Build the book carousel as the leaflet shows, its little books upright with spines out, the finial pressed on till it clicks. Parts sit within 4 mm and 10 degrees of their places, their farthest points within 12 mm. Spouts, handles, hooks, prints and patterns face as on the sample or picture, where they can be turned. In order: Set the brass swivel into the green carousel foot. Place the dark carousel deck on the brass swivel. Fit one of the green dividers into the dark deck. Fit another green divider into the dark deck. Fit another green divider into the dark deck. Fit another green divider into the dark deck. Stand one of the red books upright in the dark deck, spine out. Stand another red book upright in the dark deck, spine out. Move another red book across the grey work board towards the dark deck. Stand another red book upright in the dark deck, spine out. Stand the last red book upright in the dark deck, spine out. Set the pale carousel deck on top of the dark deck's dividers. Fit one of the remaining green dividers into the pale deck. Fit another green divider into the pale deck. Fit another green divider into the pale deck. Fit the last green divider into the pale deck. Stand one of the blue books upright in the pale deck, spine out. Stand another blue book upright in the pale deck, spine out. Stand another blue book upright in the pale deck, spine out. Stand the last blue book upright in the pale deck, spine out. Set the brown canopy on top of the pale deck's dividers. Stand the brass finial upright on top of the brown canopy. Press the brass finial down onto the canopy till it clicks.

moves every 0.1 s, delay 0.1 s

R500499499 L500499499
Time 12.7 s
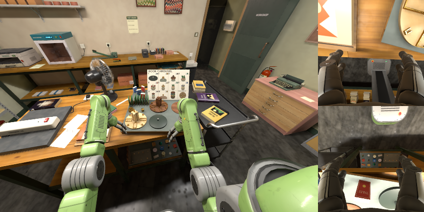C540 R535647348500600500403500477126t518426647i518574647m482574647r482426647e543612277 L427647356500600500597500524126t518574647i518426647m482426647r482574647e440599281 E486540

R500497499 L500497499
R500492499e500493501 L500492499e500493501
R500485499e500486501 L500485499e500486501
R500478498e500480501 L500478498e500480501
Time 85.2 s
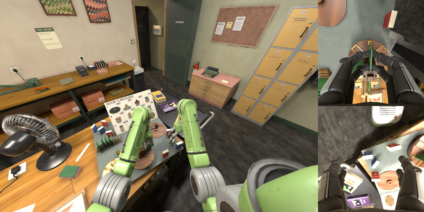C540 R535649348500600500403500477126t518426647i518574647m482574647r482426647e543613277 L482656339503600492554492416000t519508646i518493646m482492646r482507646e461617272 E486540

L499503499
hold
hold
hold
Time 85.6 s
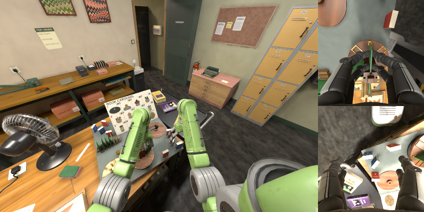C540 R535649349500600500403500477126t518426647i518574647m482574647r482426647e543613277 L482657339503600493554492416000t519508646i518493646m482492646r482507646e461618272 E486540

Lt500492496i500512494m500512494r500488495
Lt500497499i500504499m500504499r500496499
Lt500501500i500499500m500499500r500501500
Lt500501500i500499500m500499500r500501500
L500501498t500502500i500498500m500498500r500502500
Lt500502500i500498500m500498500r500502500
Lt500504500i500496500m500496500r500503500
Lt500502500i500496500m500497500r500504500
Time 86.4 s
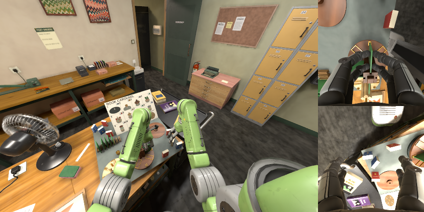C540 R535649349500600500403500477126t518426647i518574647m482574647r482426647e543613277 L482658339503600493554492416004t519510646i518490647m482490646r482510647e461618272 E486540

Lt500502500r500504500
Li500498500
Lm500499500
Lt500501501
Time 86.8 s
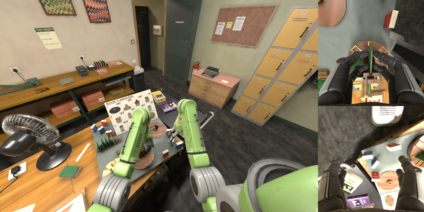C540 R535649348500600500403500477126t518426647i518574647m482574647r482426647e543613277 L482658339503600493554492416011t519513646i518486646m482487646r482514647e461618272 E486540

hold
hold
L499491499
L499483499
L497480499500503500500
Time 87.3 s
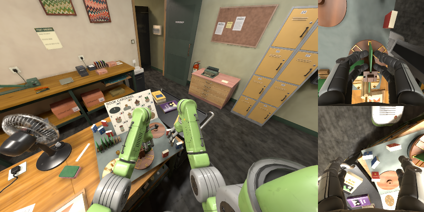C540 R535649348500600500403500477126t518426647i518574647m482574647r482426647e543613276 L482654339503600493554492416012t519514647i518486646m482486646r482514647e461616272 E486540

L493481500500506500500
L485483504500510499500e495477504
L476487509500514499500e492478506
L466492514501520499500e488480508
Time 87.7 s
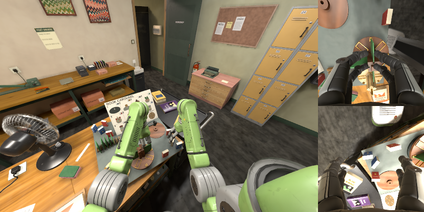C540 R535649349500600500403500477126t518426647i518574647m482574647r482426647e543613277 L476648341503600492541492409012t519514647i518486646m482486646r482514647e459607273 E486540

L458498517502526500500e486485509
L454504517502530501500e485490510
L454509515501532501500
L454513513499533502500
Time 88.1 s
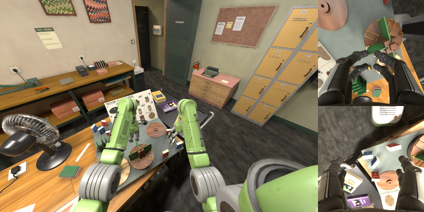C540 R535649348500600500403500477126t518426647i518574647m482574647r482426647e543613276 L458649348500600493500493400012t519514647i518486646m482486646r482514647e453602277 E486540

L455515512498534503500
L455515512498534504500
L455513513498533504500e486499515
Re500499502 L453511514496533503500e485501519
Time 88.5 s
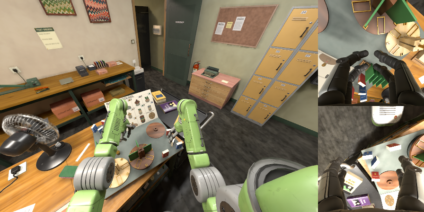C540 R535649348500600500403500477126t518426647i518574647m482574647r482426647e543613276 L441655353493599491459489410012t519514647i518486646m482486646r482514647e449600281 E486540

L454510515495531503500
L457508514496527503500
L462507512497523502500
L471507509498517501500
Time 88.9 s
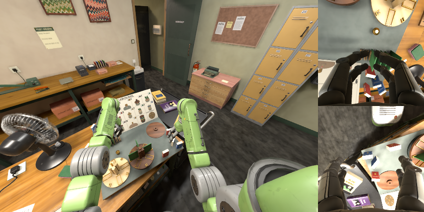C540 R535648348500600500403500477126t518426647i518574647m482574647r482426647e543612276 L420659361485598489423481439012t519514647i518486646m482486646r482514647e441597291 E486540

L479506506499512501500
L488504503500507501500
L495504501
L499505500
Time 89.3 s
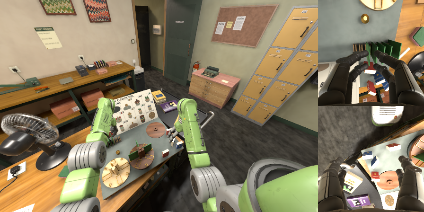C540 R535648348500600500403500477126t518426647i518574647m482574647r482426647e543612276 L414661363483598489416480449012t519514647i518486646m482486646r482514647e438597293 E486540

L501505499
hold
hold
hold
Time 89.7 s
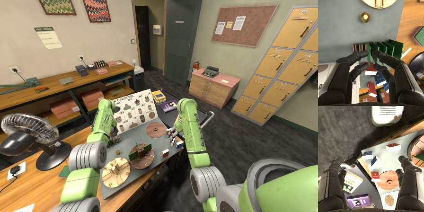C540 R535648348500600500403500477126t518426647i518574647m482574647r482426647e543612276 L414663363483598489416480449012t519514647i518486646m482486646r482514647e438598293 E486540

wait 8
L501505498
L501509499500501501500
Re500499502 L500510499e501511501
L500508499
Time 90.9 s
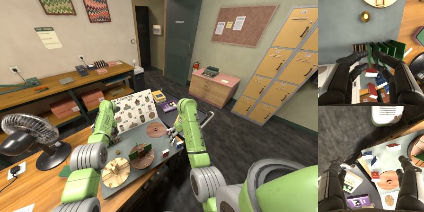C540 R535647348500600500403500477126t518426647i518574647m482574647r482426647e543611276 L414665363482598490416479450012t519514647i518486646m482486646r482514647e438600293 E486540

L500508498
L500506499
hold
hold
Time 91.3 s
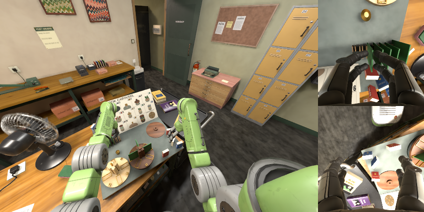C540 R535647348500600500403500477126t518426647i518574647m482574647r482426647e543611276 L414668363482598489416479449012t519514647i518486646m482486646r482514647e438601293 E486540

hold
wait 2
L500498498
hold
L500498499
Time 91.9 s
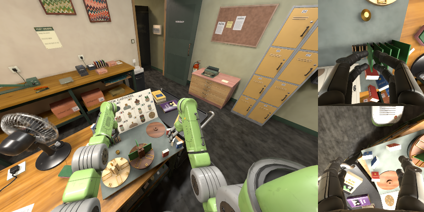C540 R535647348500600500403500477126t518426647i518574647m482574647r482426647e543611276 L414668363482598490416479450012t519514647i518486646m482486646r482514647e438601293 E486540

hold
hold
L501501498t500497500i500501500m500501500r500498500
L500502498t500494500i500505500m500505500r500495500
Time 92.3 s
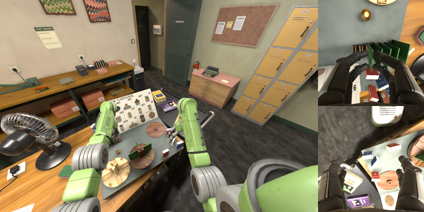C540 R535647348500600500403500477126t518426647i518574647m482574647r482426647e543611276 L414668363482598490416479450011t519514647i518486646m482486646r482514647e438601294 E486540

Lr500495500
Lt500494500i500505500m500505500r500495500
Lt500495500i500505500m500505500r500494500
Lt500499499i500501500m500505500
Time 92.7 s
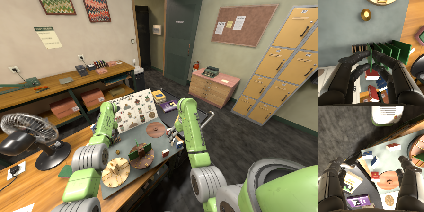C540 R535647348500600500403500477126t518426647i518574647m482574647r482426647e543611276 L414668363482598490416479450002t519508647i518490647m482490647r482509647e438602294 E486540

Lt500495497i500506497m500506497r500494497
L501499498t500491495i500513494m500512494r500489494
L501492498t500487494i500517491m500517491r500484491
L500484499m500516492
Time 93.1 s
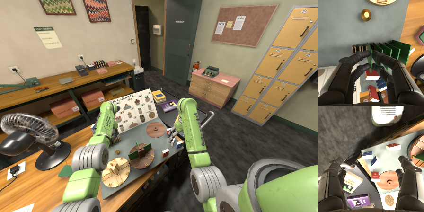C540 R535647348500600500403500477126t518426647i518574647m482574647r482426647e543611276 L414668363482598489416479450000t519507647i518492646m482492646r482507647e438602293 E486540

L500479498501500500500i500516492
L501477497502499501500
L504472493507500502500
L507466487512500503500
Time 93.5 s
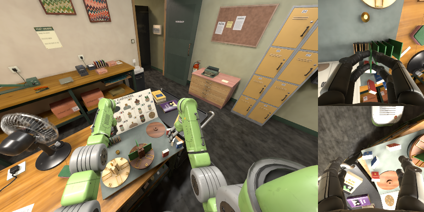C540 R535647348500600500403500477126t518426647i518574647m482574647r482426647e543611276 L415657362481598495417481448000t519506646i518492646m482492646r482507646e440600289 E486540

L509460477515500504500
L508458470513500504500
Re500499502 L507462469508500502500e506512469
L505469473504499501500e504504479
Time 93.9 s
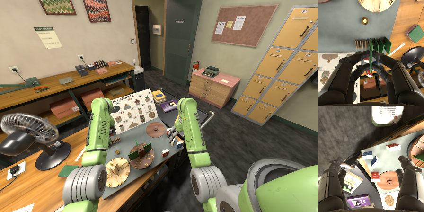C540 R535647348500600500403500477126t518426647i518574647m482574647r482426647e543611276 L417642354476596512417486446000t519506646i518492646m482492646r482507646e443604275 E486540

L502479480e502498486
L501486487500500500500e501497492
L500493493
hold
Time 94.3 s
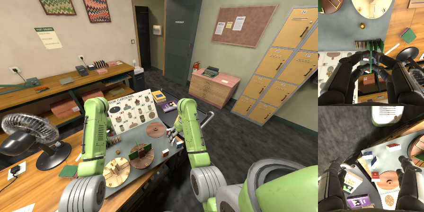C540 R535648349500600500403500477126t518426647i518574647m482574647r482426647e543611277 L418635347476596515417488445000t519506646i518492646m482492646r482507646e444606268 E486540

hold
hold
hold
B494497500
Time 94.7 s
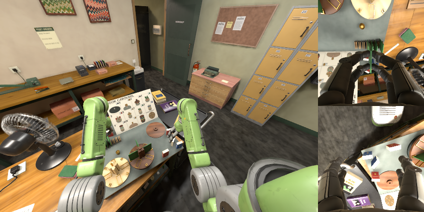C540 R535647348500600500403500477126t518426647i518574647m482574647r482426647e543611276 L418634347476596514417487445000t519506646i518492646m482492646r482507646e444605267 E486540

B483490500
B471483500
B460477500
B452473500
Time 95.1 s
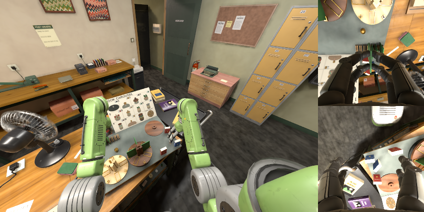C541 R537647347500600499403500477126t518426647i518574647m482574647r482426647e546610273 L419635345476596514417488445000t519506646i518492646m482492646r482507646e447605264 E486540

B447470500
B445469500
B447470500
B453473500
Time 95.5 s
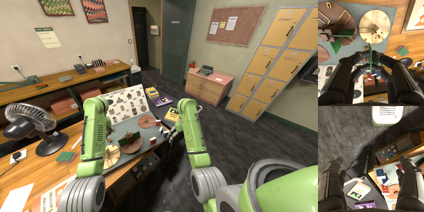C540 R535647349500600500403500477126t518426647i518574647m482574647r482426647e542611278 L418634347476596515417487445000t519506646i518492646m482492646r482507646e443605269 E486540

L497502502500500500500 B461477500
B471483500
B482490500
hold
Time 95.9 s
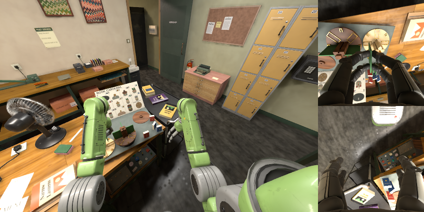C540 R534647349499600500403499477126t518426647i518574647m482574647r482426647e541611278 L417634347475596515418487445000t519506646i518492646m482492646r482507646e442605269 E486540

hold
hold
L498501502
hold
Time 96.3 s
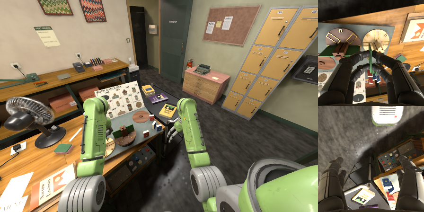C540 R535648349500600499403500477126t518426647i518574647m482574647r482426647e544611276 L418635347476596514417487445000t519506646i518492646m482492646r482507646e445605267 E486540

hold
hold
hold
hold
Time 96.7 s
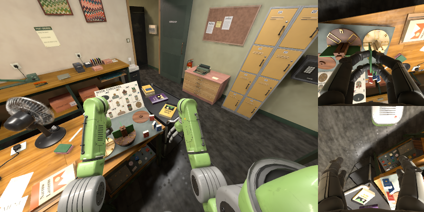C540 R535647349500600500403500477126t518426647i518574647m482574647r482426647e543611277 L418634347475596515417487445000t519506646i518492646m482492646r482507646e443605268 E486540

hold
L507504502498500498500
L517507503496500496500
L528512506493501494500
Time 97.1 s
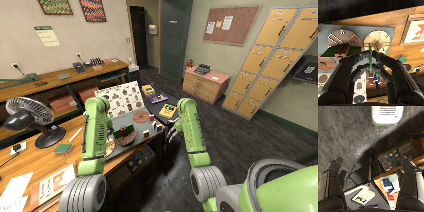C540 R536647348500600500403500477126t518426647i518574647m482574647r482426647e544611276 L422636347478597511417488445000t519506646i518492646m482492646r482507646e445605269 E486540

L535517510490501491500
L537521515488501489500
L534523520488500489500
L526521522491500492500
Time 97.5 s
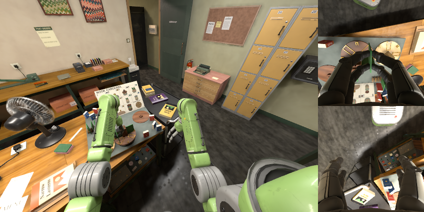C540 R535647349500600500403500477126t518426647i518574647m482574647r482426647e543611277 L437645354492600495415490448000t519506646i518492646m482492646r482507646e446601282 E486540

L517518521495501495500
L510513514
L505510506501500499500
L502507501
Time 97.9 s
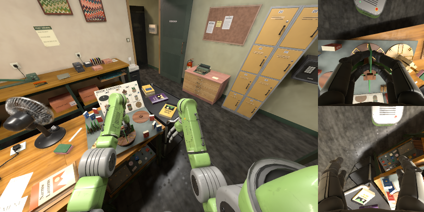C540 R535647348500600500403500477126t518426647i518574647m482574647r482426647e543611275 L442652360496599489414491449000t519506646i518492646m482492646r482507646e448601289 E486540

L500506499t500489495m500516492r500486493
hold
L499502499
hold
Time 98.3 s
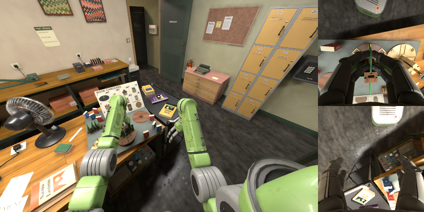C540 R535647348500600500403500477126t518426647i518574647m482574647r482426647e543611276 L442653360496599490415492449000t519506646i518492646m482492646r482507646e448602290 E486540

hold
hold
hold
hold
hold
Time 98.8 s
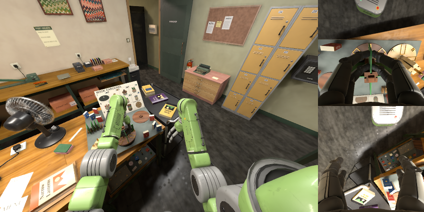C540 R535647348500600500403500477126t518426647i518574647m482574647r482426647e543611276 L442653360496599490414492449000t519506646i518492646m482492646r482507646e448602290 E486540

L500499498
hold
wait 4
L500499498499500500500
L499499497499501500500
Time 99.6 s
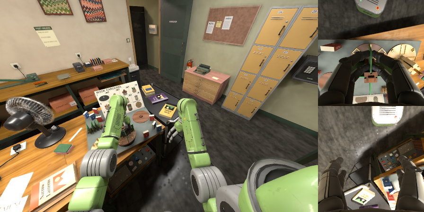C540 R535647348500600500403500477126t518426647i518574647m482574647r482426647e543611276 L442653360496599490414492449000t519506646i518492646m482492646r482507646e448602289 E486540

L499499497499501500500
hold
L499499500
L498499501
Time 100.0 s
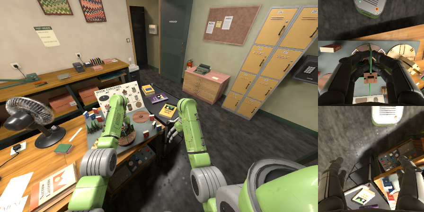C540 R535647348500600500403500477126t518426647i518574647m482574647r482426647e543611276 L442653360496599489414491450000t519506646i518492646m482492646r482507646e447602290 E486540

L497499502
L498499502
L498499501501500501500
L499499499502500501500
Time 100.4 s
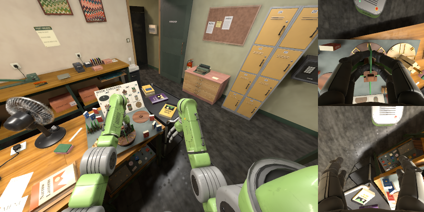C540 R535647348500600500403500477126t518426647i518574647m482574647r482426647e543611276 L441653361496599489414491450000t519506646i518492646m482492646r482507646e447601291 E486540

L500499498503500501500
L500499498503500502500
L500499499503500502500
L500500499502500502500
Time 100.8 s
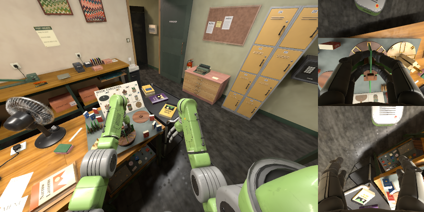C540 R535647348500600500403500477126t518426647i518574647m482574647r482426647e543611276 L441653361494600492414491449000t519506646i518492646m482492646r482507646e448603289 E486540

L500500499502500501500
L500501498502500501500
L500501498
L500502498
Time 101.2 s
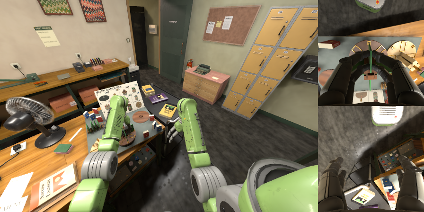C540 R535647348500600500403500477126t518426647i518574647m482574647r482426647e543611276 L441654361492600495414491449000t519506646i518492646m482492646r482507646e448605288 E486540

L500503499
L500505499
L500504499
L500504498
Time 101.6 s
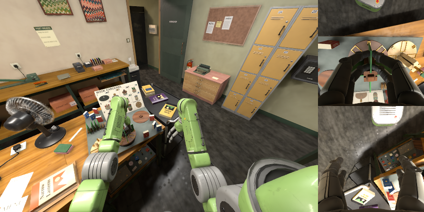C540 R535647348500600500403500477126t518426647i518574647m482574647r482426647e543611276 L441655361492600495415490449000t519506646i518492646m482492646r482507646e448606288 E486540

hold
L500501498
hold
hold
Lt500495498i500508497m500509496r500493497
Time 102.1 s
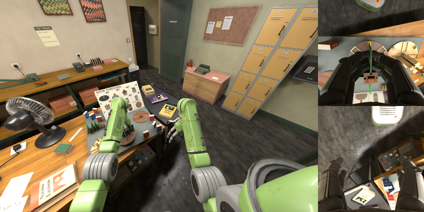C540 R535647348500600500403500477126t518426647i518574647m482574647r482426647e543611276 L441656361492600496414491449001t519508647i518491647m482491647r482508647e448607288 E486540

Lt500499500i500501500m500501500r500499500
Lt500501500i500499500m500499500r500501500
Lt500502500i500498500m500498500r500501500
Lt500502499i500498499m500498499r500502499
Lt500503500i500497500m500497500r500503500
Lt500505500i500495500m500495500r500505500
L499499499i500496500
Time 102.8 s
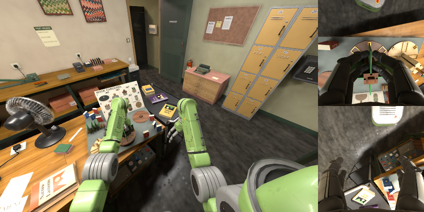C540 R535647348500600500403500477126t518426647i518574647m482574647r482426647e543611276 L441657361492600495414491449008t519511647i518488646m482488646r482511646e448607288 E486540

Lt500503500i500498500m500498500
hold
hold
hold
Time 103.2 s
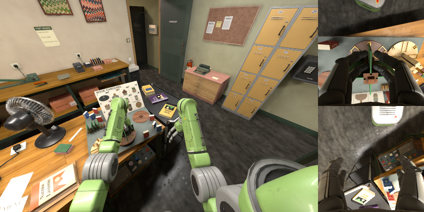C540 R535647348500600500403500477126t518426647i518574647m482574647r482426647e543611276 L441657361492600495414491449013t519514647i518485646m482486646r482514646e448607288 E486540

hold
hold
L500491498t500506500i500494500m500494500r500506500
L501483498500501500500t500508500i500493500m500492500r500508500
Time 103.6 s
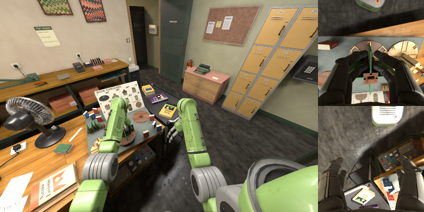C540 R535647348500600500403500477126t518426647i518574647m482574647r482426647e543611276 L441655361492600495415490449015t519515647i518485646m482485646r482515646e448606288 E486540

L503483499500503500500
L505487500500506500500
L512489502501513499500
L519490504503521499500
